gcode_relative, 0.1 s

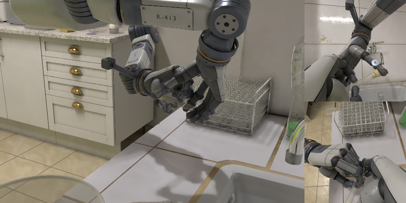R 432 -194 128, -68 -19 -71, 28 82 -49, 94, tips 15 -10 123, 22 99 125, 3 100 125, -12 99 122, -27 97 106. L 443 -194 123, 61 -66 -43, -67 -15 -72, 0, tips 17 -36 106, 19 -55 109, 6 -45 62, -10 -43 56, -22 -41 51. Camera 699 -798 358, -44 84 -33, 88 47 1

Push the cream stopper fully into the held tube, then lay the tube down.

T1 G91 G1 X0.4 Y0.5 Z-0.3 A0.0 B0.0 C0.0 S96.0
T1 M100 (thumb) -0.1 -8.7 -5.0
T1 M100 (index) 0.0 9.0 -6.1
T1 M100 (middle) 0.3 7.2 -4.5
T1 M100 (ring) 0.0 4.5 -2.5
T1 M100 (little) 0.4 4.2 -3.3
